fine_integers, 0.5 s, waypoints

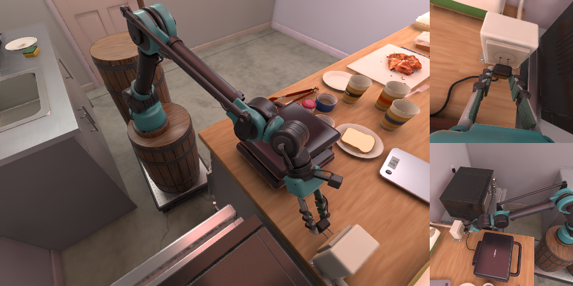R 1063 214 80, 67 5 -74, 7 -100 0, 35. Camera 1077 -99 647, -55 29 -78, 50 87 -3
106285,21409,8019,-29092,-1042,-11198,3466

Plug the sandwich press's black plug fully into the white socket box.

107996,21471,7988,-29100,-1046,-11198,2198
